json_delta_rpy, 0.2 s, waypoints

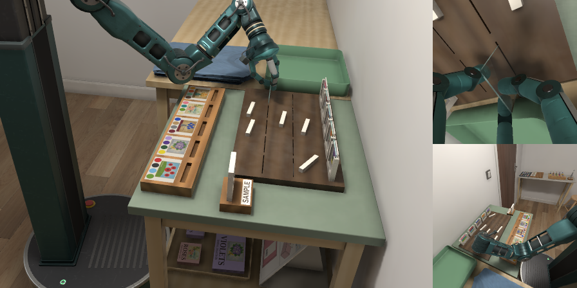R 583 81 68, 28 -5 -96, -33 93 -14, 20, tips 0 -28 152, 0 0 146, -24 14 153. Base. Camera 376 -1119 649, 4 83 -56, 100 -2 3

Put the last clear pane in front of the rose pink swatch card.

{"arm": {"position": {"x": 1.0, "y": 0.0, "z": 18.8}, "rotation": {"roll": -0.1, "pitch": -1.1, "yaw": 0.0}, "grip": 0.15, "thumb": {"thumb_x": 0.0, "thumb_y": 2.9, "thumb_z": -0.9}, "index": {"index_x": -7.9, "index_y": -4.9, "index_z": -5.8}, "middle": {"middle_x": 2.2, "middle_y": -1.3, "middle_z": -0.8}}}
